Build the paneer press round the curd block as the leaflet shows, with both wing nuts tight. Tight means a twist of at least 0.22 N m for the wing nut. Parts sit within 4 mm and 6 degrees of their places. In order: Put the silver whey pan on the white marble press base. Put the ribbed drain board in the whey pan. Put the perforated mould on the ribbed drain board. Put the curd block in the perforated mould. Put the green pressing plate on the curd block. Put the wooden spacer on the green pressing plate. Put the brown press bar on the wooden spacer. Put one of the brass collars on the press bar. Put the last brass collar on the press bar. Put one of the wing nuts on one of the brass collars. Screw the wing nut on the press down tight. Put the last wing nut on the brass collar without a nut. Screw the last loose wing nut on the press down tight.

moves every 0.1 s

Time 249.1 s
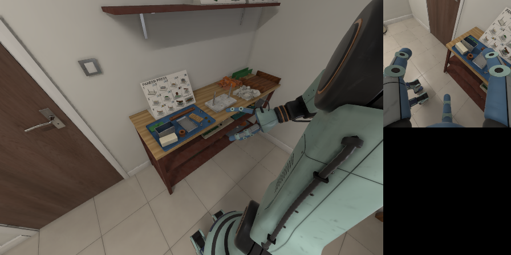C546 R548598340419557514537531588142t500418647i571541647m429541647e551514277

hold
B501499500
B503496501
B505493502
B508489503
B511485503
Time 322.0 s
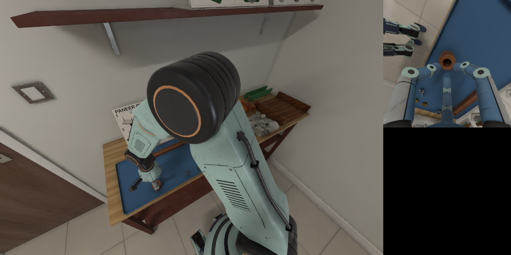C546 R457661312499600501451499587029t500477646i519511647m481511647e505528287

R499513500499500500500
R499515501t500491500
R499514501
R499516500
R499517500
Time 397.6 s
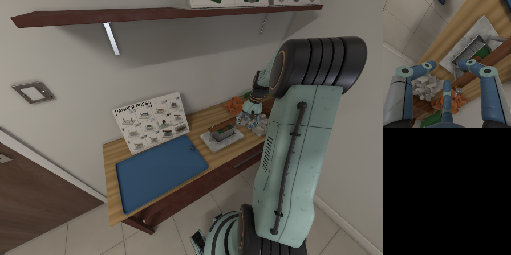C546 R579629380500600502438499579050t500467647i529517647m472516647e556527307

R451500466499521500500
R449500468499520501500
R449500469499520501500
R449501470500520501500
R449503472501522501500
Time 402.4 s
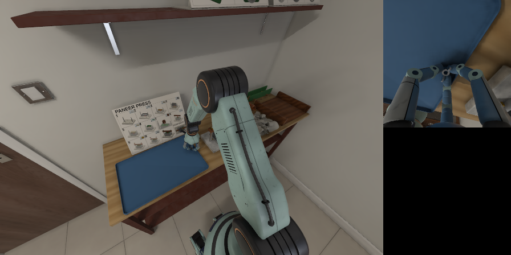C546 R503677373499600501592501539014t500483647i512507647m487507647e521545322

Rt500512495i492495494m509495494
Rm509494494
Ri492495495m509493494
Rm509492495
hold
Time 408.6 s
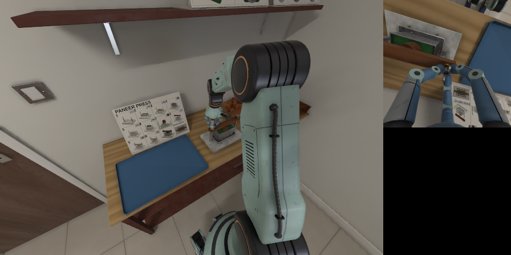C546 R535637385505600502401505484012t500486647i511506646m488508646e538529309

R500501501503554501500
R500500502503555501500
R500500502502555501500t499510495i496497498m506489495
R500501502502551501500
R501501501502532500500
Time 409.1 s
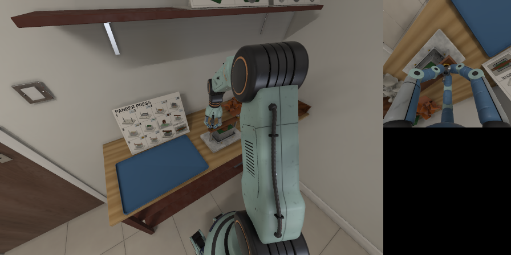C546 R535638385504600501431502573012t500485647i512505646m489508646e538530310

R501500501
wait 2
Ri495498497
hold
Rt500505498i497499499m503495498
Rt500499500i500500501m501500500
Rt500498500i502501500m498501500
Rt500496500i504502500m496502500
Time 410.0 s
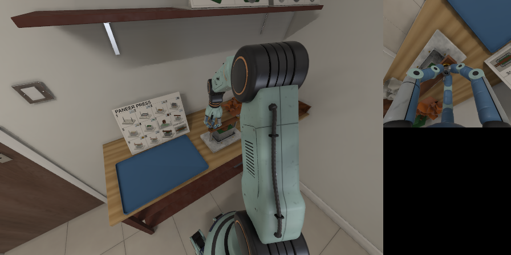C546 R535638385505600501434502575014t500484647i513506647m489509646e538530310

R500501500500500500500t500490500i510506500m489505500
Rt500477499i521513500m476511500
R500500500t500470499i527517500m469515500
Rt500466500i532520500m466518500
Rt500475500m477513500
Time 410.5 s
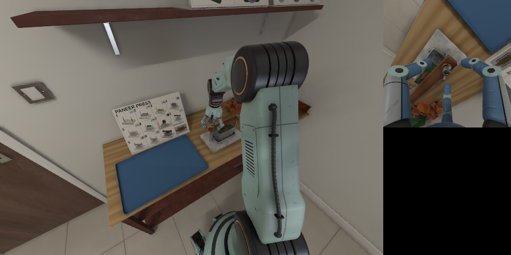C546 R535638385505600501435502576077t500452647i539522647m459523647e538530310

hold
hold
hold
hold
hold
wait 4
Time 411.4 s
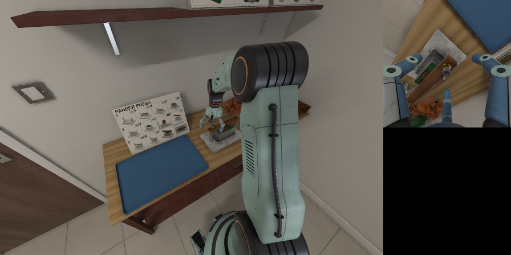C546 R535638385505600501434502575108t500438647i553531647m447531646e538530310

R489499494499496503500
R478498487499492505500
R479497478499491504500
R487498474500492502500
R504498482500492500500
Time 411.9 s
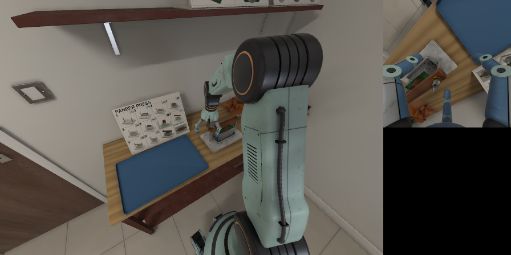C546 R527637376500600501425499566108t500438647i553531647m447531646e537526304

R520499492499491500500
R529501494499491500500
R530501490500492500500
R522500481500492500500
R511500474500492500500
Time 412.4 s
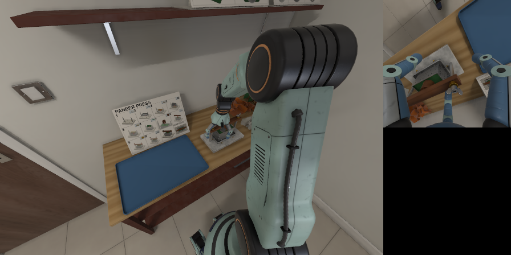C546 R540637369499600501415499552111t500438647i553531647m444535646e541523299

R497500476500492500500m501495501
R486500482500491499500m504495501
R480500497499491499500m506496501
R480500510499491500500m507498501
R490500522500491500500
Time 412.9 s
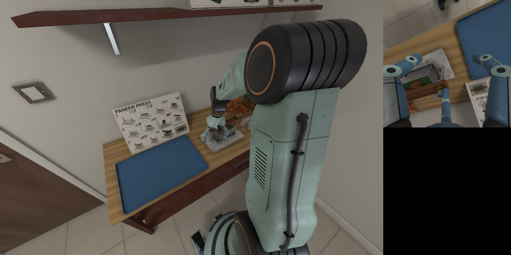C546 R532637366500600501407500538105t500438647i553531647m449526647e539521296

R502501527500491500500m502503500
R516501524500491501500m499505500
R526501516500492501500m496505500
R530500502500492500500m494503500
R528500489500492499500m494500500
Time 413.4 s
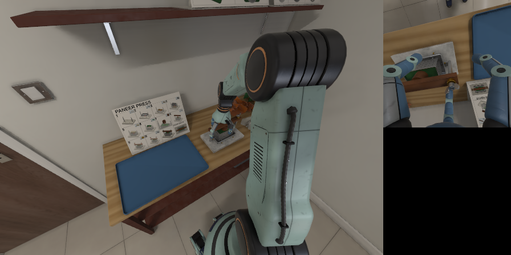C546 R542637374499600500403499523108t500438647i553531647m449536647e542524302

R517500479500492499500m497498500
R505500474500492500500m500495500
R491500479500492500500m504492500
R481500488500492500500m507494501
R479500504500491500500m507497501
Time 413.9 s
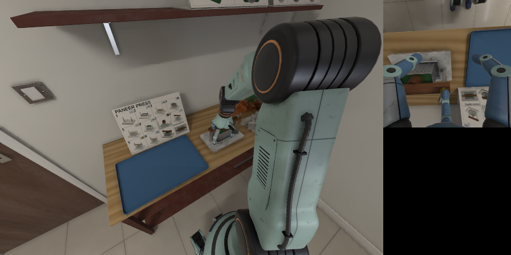C546 R541637365499600501400499506107t500438647i553531647m445527646e542521296

R483500518500491500500m505500501
R494501526499491500500m502502500
R507501529499491500500m499505500
R521501522500491500500m496504499
R529501511501491500500m494503499
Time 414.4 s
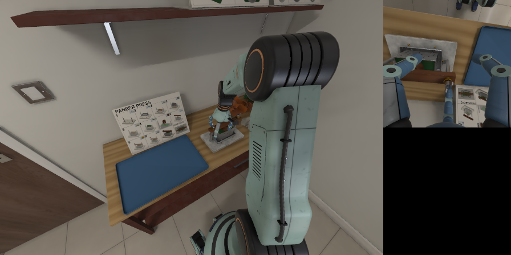C546 R544637377499600500401499488107t500438647i553531647m450534647e542525304

R529500496501492500500m494500499
R523500484500492500500
R509500478500492499500m500495501
R496500477500492499500m504493501
R484500485500492500500m506495501
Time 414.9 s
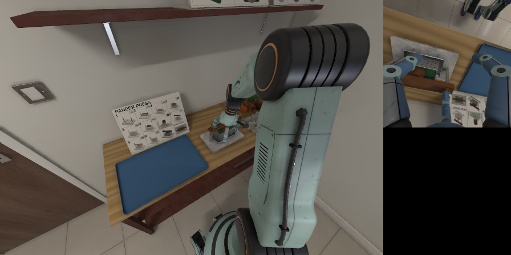C546 R549637369500600501404500473110t500438647i553531647m442529646e544522299

R477500497500491500500m508498501
R479501513499491500500m505500501
R487501525499491500500m502503501
R500501530500491500500m499504500
R513500528500491500500m496505500
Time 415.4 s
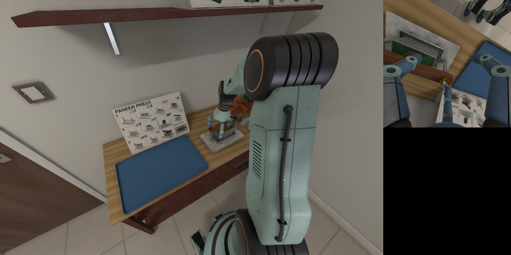C546 R544637379500600500410500457105t500438647i553531647m452532647e542526305

R524500518500492500500m494502499
R529500506501492500500m494500500
R525500492501492500500m497497500
R517500481500492500500m501494501
R502500478500492500500m504493501
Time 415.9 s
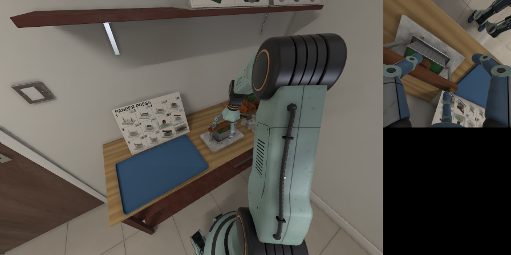C546 R555637377499600500418499443112t500438647i553531647m439532646e546526306

R489500480500491499500m507495501
R479500492500491499500m508498501
R475501505500491500500m505500500
R480501520500491500500m502503500
R491500529499491500500m499505499
